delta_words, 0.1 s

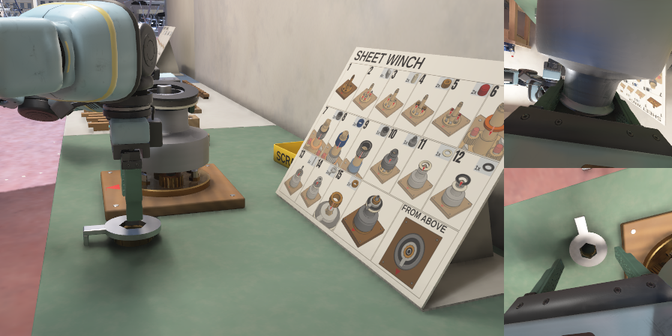R -169 248 701, 0 100 0, -29 0 96, 95. L -150 149 905, 47 21 -86, 88 1 48, 81. Base. Camera 1110, 0 27 96, 100 -1 0

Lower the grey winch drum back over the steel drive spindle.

R left 1 up 1 tipaway 0 L left 1 down 24 tipaway 0 close 10 B500500500
